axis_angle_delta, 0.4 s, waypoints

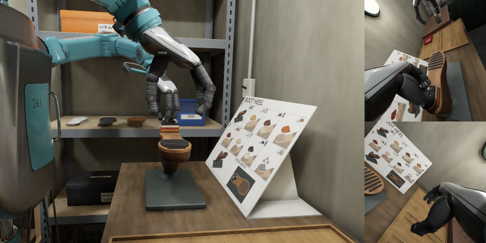R 415 -230 267, 0 0 -100, 100 -10 0, 69, tips 15 5 124, 21 89 126, 4 89 125. L 451 102 204, 0 0 -100, -52 86 0, 20, tips 15 -29 124, 24 -64 126, 6 -64 125. Base. Camera 308 -702 314, 24 96 -15, 97 -24 2

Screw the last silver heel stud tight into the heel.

right position: 0.0 -0.1 0.0; rotation: -0.12 0.34 0.93 0.6; gripper: 7.0; thumb: 0.1 0.0 0.0; index: 0.0 0.0 0.0; middle: 0.0 -0.1 0.0
left rotation: 0.01 0.00 1.00 38.6; gripper: 2.0; thumb: 0.0 0.0 0.0; index: 0.0 -0.1 0.0; middle: 0.0 0.1 0.0
base: 0.0 0.1 0.0
